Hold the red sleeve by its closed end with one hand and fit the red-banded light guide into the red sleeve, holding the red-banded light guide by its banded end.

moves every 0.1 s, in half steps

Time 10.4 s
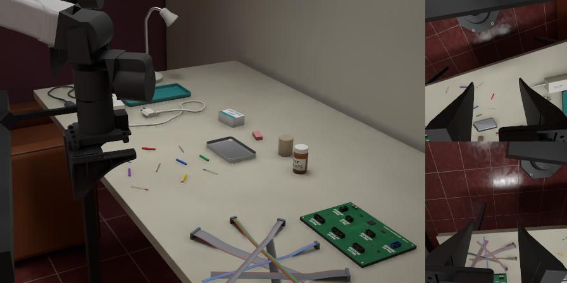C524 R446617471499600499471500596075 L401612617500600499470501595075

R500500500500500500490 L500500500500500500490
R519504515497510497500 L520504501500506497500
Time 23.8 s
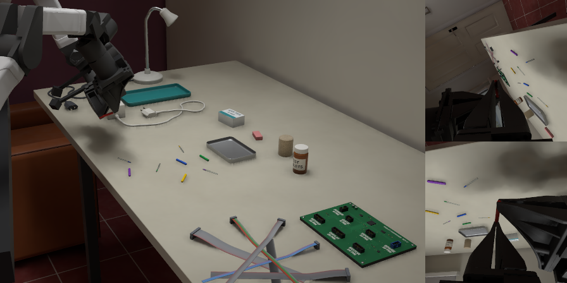C524 R439639617546586522474490596002 L430642614548528417512592538005

R501496502502500499514 L497500497500500500500
L499498498
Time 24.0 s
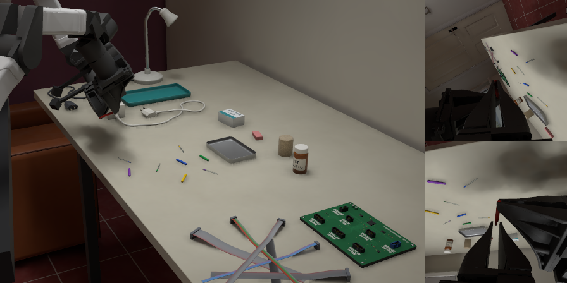C524 R439639617546586522474490596016 L430642614548528417512592538005

hold
L499498498
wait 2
R504498489494498502500
R507498481490496506500
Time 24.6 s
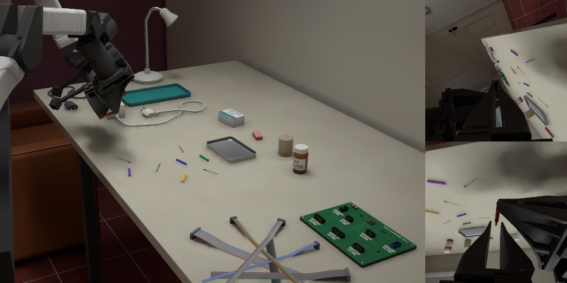C524 R440639617546586522474490596016 L430642614548528417512592538005

R518486487491496505500
R529472496495498504500 L502502499501500502500
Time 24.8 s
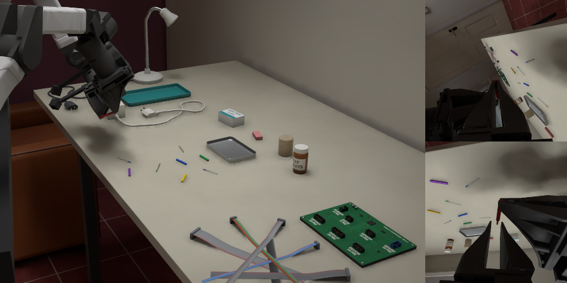C524 R440637616545587521474491596016 L430642614548528417512592538005

R536476492 L513522502514498509500
R535482480494502505500 L528544505526496517500
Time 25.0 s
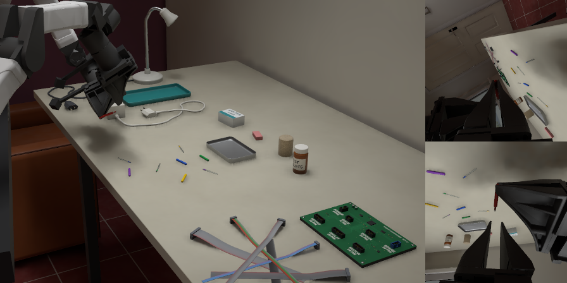C524 R443632618547585524474488596016 L430642614548528417512592538005

R535472467494504505500 L545562509541494525500
R538454464497506503500 L560572511552496529500
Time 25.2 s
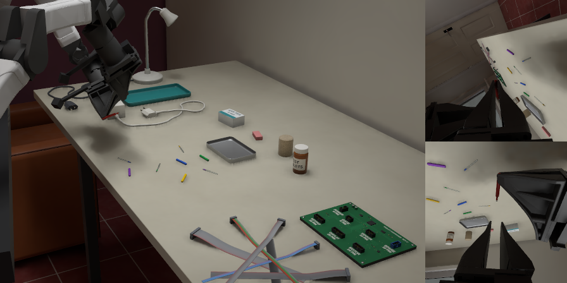C524 R446630617547585523476487596016 L433643615548534419509590543005

R539460460498508501500 L559580515560496532500
R540472454497510503500 L553580518563498535500
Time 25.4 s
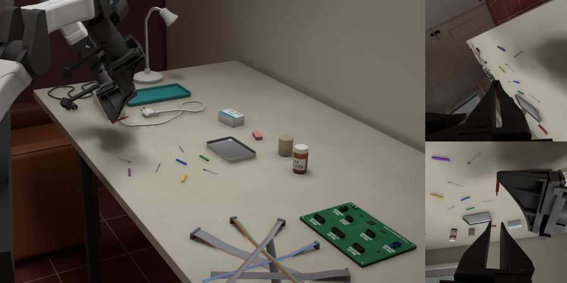C524 R449625615548585524478486596016 L439647615547545424506585553005

R539494447493512504500 L541576520566500535500
R540490446493516504500 L531572520567504534500
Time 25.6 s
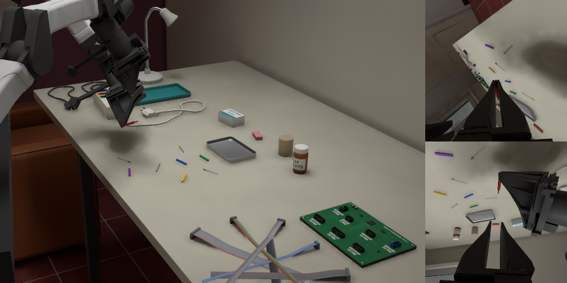C524 R452625613548585521481487597016 L444650616545556431501577564005

R542478447496516501500 L521566521567506534500
R543464449500518500500 L513560523567510534500
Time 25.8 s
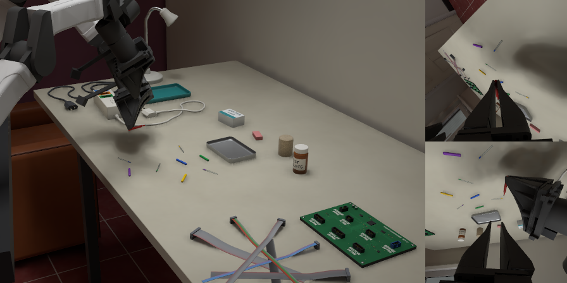C524 R455626609548586518484489598016 L448652616542567439499568574005

R547458451503518497500 L505554527567512534500
R553452451505518493500 L499548533569514533500
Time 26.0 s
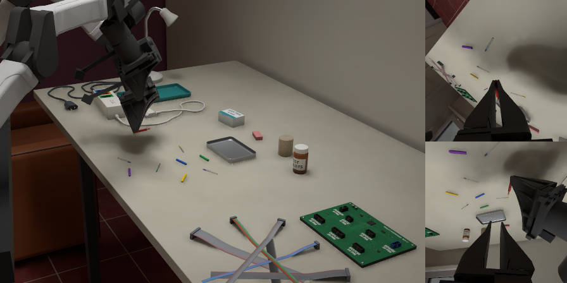C524 R458627607548586515487490599016 L451654617537577448497557582005

R554446450506518492500 L494542535567516531500
R556444451508518491500 L486538536567518531500
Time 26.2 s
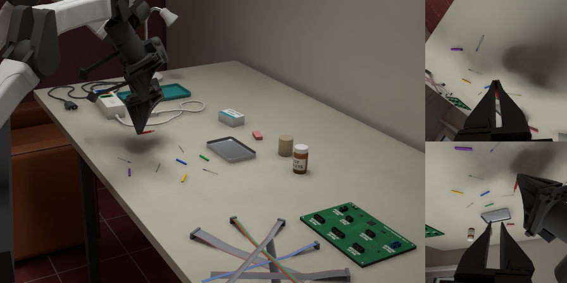C524 R461626603548587513490490599016 L454656618532585458498545589005

R554446455511518491500 L482534537569520530500
R554450458511518491500 L481532536568522528500
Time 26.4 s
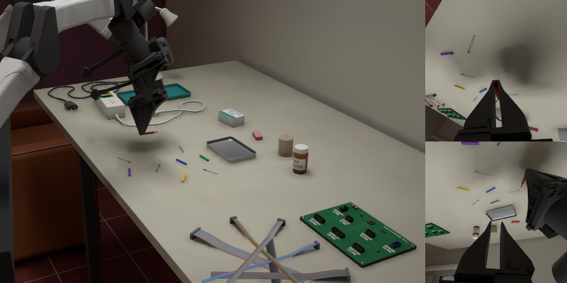C524 R464624600549586512494490599016 L455657619528591469499533595005

R551454458509518492500 L484534533568524526500
R548456461508518491500 L490540531564526524500
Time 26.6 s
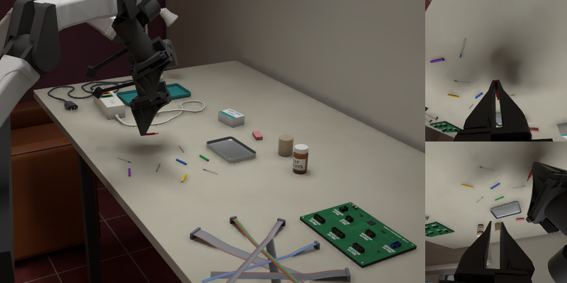C524 R467623596550586511497489599016 L455658620523595481503519598005

R542458463 L500554521551522516500
R535460467506514492500 L505570514536516511500
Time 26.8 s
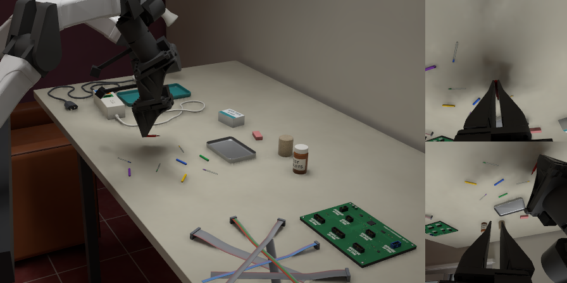C524 R470622594550586510500489599016 L456660621520598492507507599005

L492578512522510510500
R519462486 L481580514511502512500
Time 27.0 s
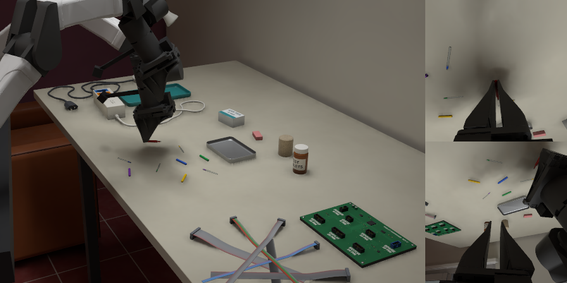C524 R472622592550586508502489599016 L456664621517599497510501599005

R512464492 L483566515
L488552511504500505500
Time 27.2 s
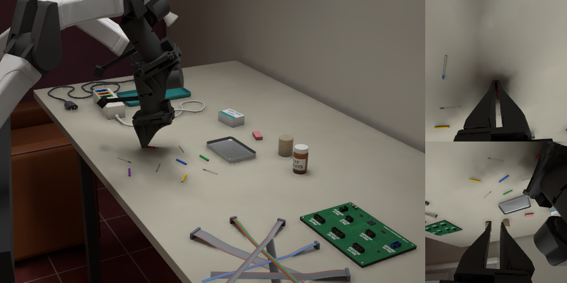C524 R472622591551586508502489599016 L455668622515599498510500600005

L487544509504500505500
L488538508
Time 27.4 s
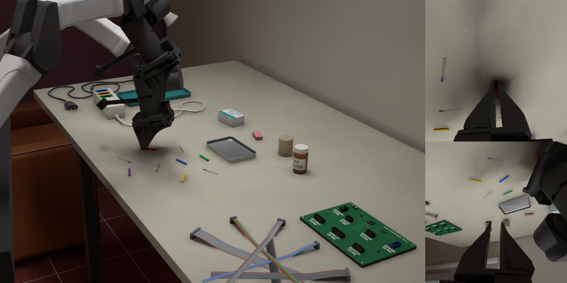C524 R472621591551586508502489599016 L455668622515599498510500600005

hold
L488538508
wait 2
L488538508504500505515
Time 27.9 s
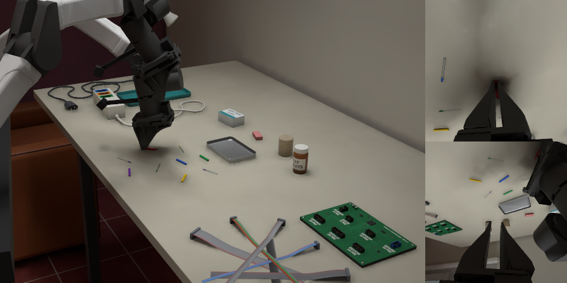C524 R472621591551586508502489599016 L455668622515599498510500600006

hold
hold
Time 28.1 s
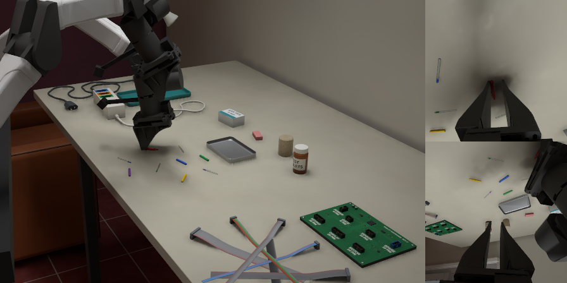C524 R472621591551586508502489599016 L455668623515599500510499600020

hold
L486512499
L486466499498500504500
L484416500
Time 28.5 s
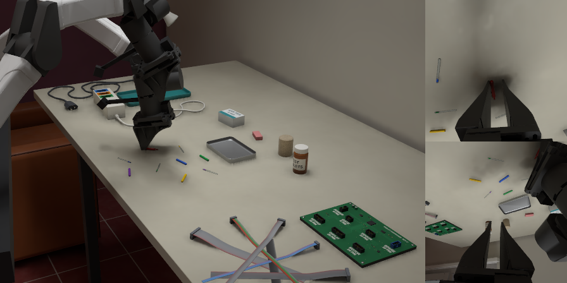C524 R472621591551586508502489599016 L455668623515599500510499600020

L482368500497500503500
L490330498496500498500
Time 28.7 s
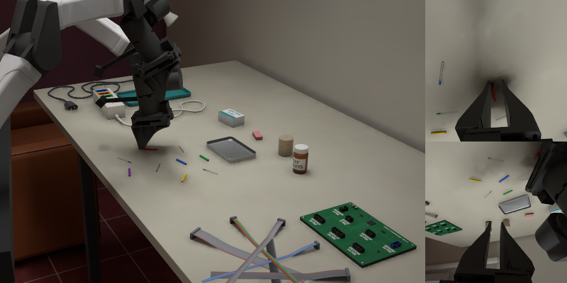C524 R472621591551586508502489599016 L452667624511599500510499600020

L519312494495500486500
L530330492494500481500
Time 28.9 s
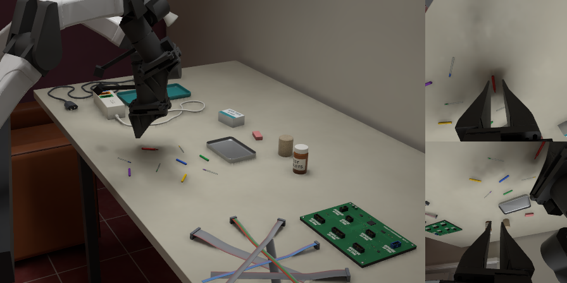C524 R472621591551586508502489599016 L453656624512599500510499600020

L520380493
hold
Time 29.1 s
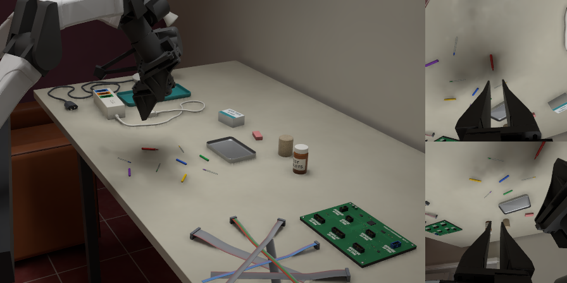C524 R472621591551586508502489599016 L457645623520598499509499600020

hold
hold
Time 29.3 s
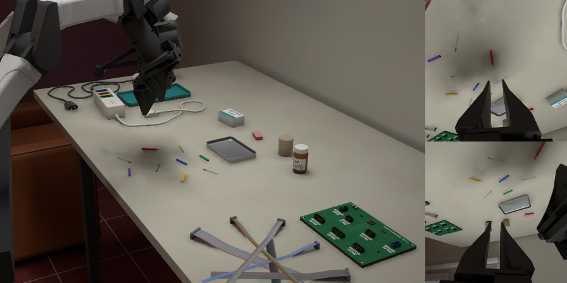C524 R472621591551586508502489599016 L456643623519598499510499600020

hold
hold
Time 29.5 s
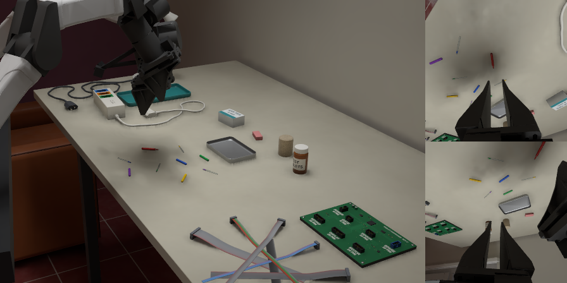C524 R472621591551586508502489599016 L456643623518598499510499600020

hold
hold
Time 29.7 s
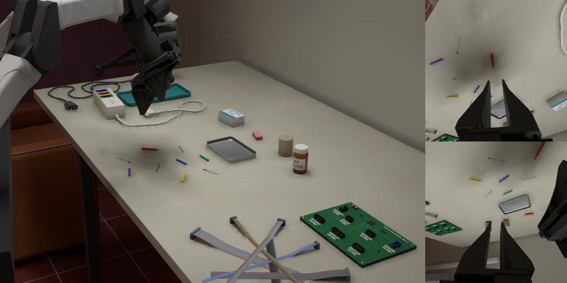C524 R472621591551586508502489599016 L455643623518598499510499600020

hold
hold
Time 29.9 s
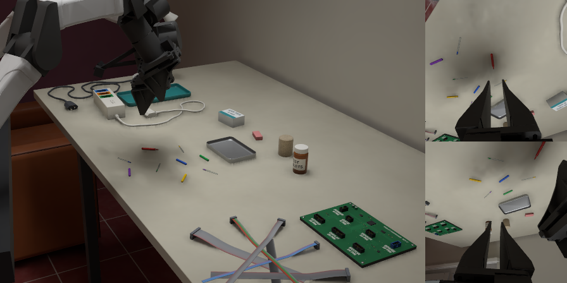C524 R472621591551586508502489599016 L455643623517598499510499600020

hold
hold
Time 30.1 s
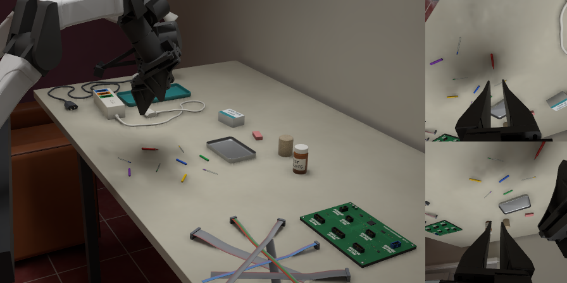C524 R472621591551586508502489599016 L455643623517598499510499600020

hold
